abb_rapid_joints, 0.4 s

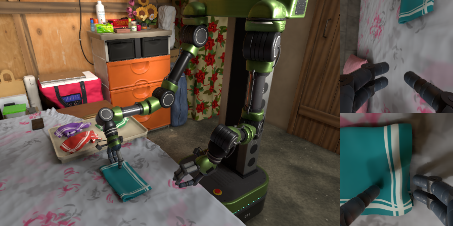R joints -4 28 65 43 -93 90, 624 -99 495, -1 5 -100, 11 -99 -5, 46, tips 0 -32 146, 12 31 147, -12 31 146. L joints 23 -9 123 17 -102 -28, 509 282 601, 82 -25 -52, -54 -1 -84, 21, tips 0 19 146, 12 -18 146, -12 -18 146. Torso joints 309. Base. Camera 900 842 1192, -48 -77 -41, -85 53 0
T_ROB_R: MoveAbsJ [-4.2,27.9,64.8,42.9,-93.3,90.5], vmax, fine, tool0;
T_ROB_R: g_MoveTo 45.9;
T_ROB_R: Set_thumb [0.0,-31.9,145.5];
T_ROB_R: Set_index [11.5,31.2,146.6];
T_ROB_R: Set_middle [-11.5,31.1,146.5];
T_ROB_L: MoveAbsJ [22.7,-9.2,122.8,17.4,-101.8,-28.4], vmax, fine, tool0;
T_ROB_L: g_MoveTo 20.7;
T_ROB_L: Set_thumb [0.0,19.4,145.5];
T_ROB_L: Set_index [11.5,-18.5,146.4];
T_ROB_L: Set_middle [-11.5,-18.3,146.3];
Set_torso [309.0];
Set_base [0.0,0.0,0.0];

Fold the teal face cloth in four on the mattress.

T_ROB_R: MoveAbsJ [-4.2,28.0,63.6,42.9,-92.4,89.7], vmax, fine, tool0;
T_ROB_R: Set_thumb [0.0,-32.4,145.4];
T_ROB_R: Set_index [11.5,31.1,146.7];
T_ROB_R: Set_middle [-11.5,31.5,146.3];
T_ROB_L: g_MoveTo 21.0;
T_ROB_L: Set_thumb [0.0,19.8,145.8];
T_ROB_L: Set_index [11.5,-18.8,146.5];
T_ROB_L: Set_middle [-11.5,-18.6,146.4];
